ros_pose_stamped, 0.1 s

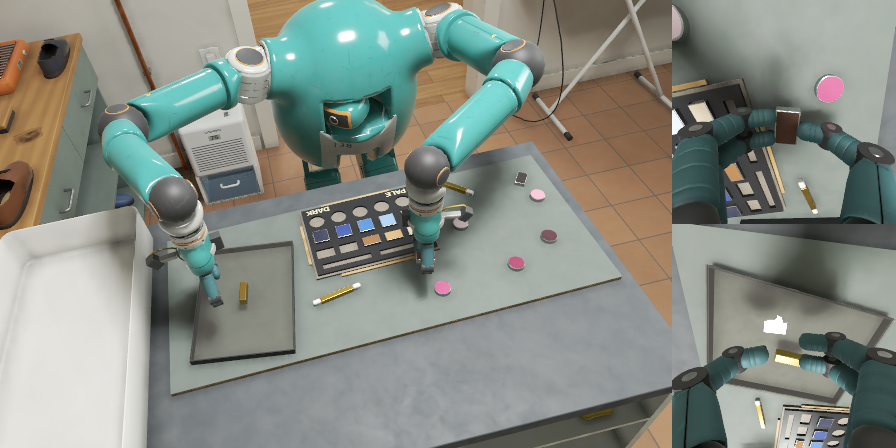R 554 -383 86, 0 0 -100, -99 -16 0, 27, tips 0 -23 129, 12 21 130, -12 22 130. L 574 20 49, 0 1 -100, 97 -24 0, 18, tips 0 20 129, 12 -14 131, -12 -15 131. Base. Camera 1187 -213 877, -67 8 -74, 22 97 -10
right_pose: {position: {x: 0.5544, y: -0.3825, z: 0.0860}, orientation: {x: -0.761, y: 0.649, z: -0.002, w: 0.001}}
right_gripper: {position: 0.0275}
right_thumb: {thumb_x: 0.0000, thumb_y: -0.0229, thumb_z: 0.1291}
right_index: {index_x: 0.0115, index_y: 0.0215, index_z: 0.1303}
right_middle: {middle_x: -0.0115, middle_y: 0.0218, middle_z: 0.1304}
left_pose: {position: {x: 0.5739, y: 0.0196, z: 0.0486}, orientation: {x: -0.789, y: -0.615, z: -0.003, w: 0.002}}
left_gripper: {position: 0.0176}
left_thumb: {thumb_x: 0.0000, thumb_y: 0.0200, thumb_z: 0.1293}
left_index: {index_x: 0.0115, index_y: -0.0145, index_z: 0.1315}
left_middle: {middle_x: -0.0115, middle_y: -0.0148, middle_z: 0.1312}
base: {forward: 0.0000, left: 0.0000, turn_left: 0.000}

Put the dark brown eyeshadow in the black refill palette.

right_pose: {position: {x: 0.5541, y: -0.3828, z: 0.0858}, orientation: {x: -0.761, y: 0.649, z: -0.002, w: 0.001}}
right_thumb: {thumb_x: 0.0000, thumb_y: -0.0221, thumb_z: 0.1292}
right_index: {index_x: 0.0115, index_y: 0.0209, index_z: 0.1302}
right_middle: {middle_x: -0.0115, middle_y: 0.0217, middle_z: 0.1303}
left_pose: {position: {x: 0.5390, y: -0.0280, z: 0.0485}, orientation: {x: -0.759, y: -0.652, z: 0.002, w: 0.004}}
left_gripper: {position: 0.0027}
left_thumb: {thumb_x: 0.0000, thumb_y: 0.0155, thumb_z: 0.1271}
left_index: {index_x: 0.0115, index_y: -0.0105, index_z: 0.1296}
left_middle: {middle_x: -0.0115, middle_y: -0.0103, middle_z: 0.1294}
base: {forward: -0.0001, left: 0.0002, turn_left: 0.000}
